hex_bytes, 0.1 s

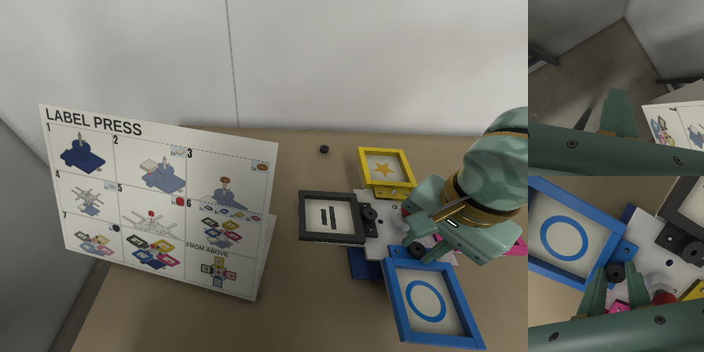R 252 369 166, 0 100 0, -59 0 81, 24. L -503 305 168, -28 90 32, 75 -1 67, 0. Base. Head 4 49. Camera 493, 0 76 65, 100 0 0

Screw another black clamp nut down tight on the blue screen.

800800800802800AACFF9800800800800800800FF0800800800800800
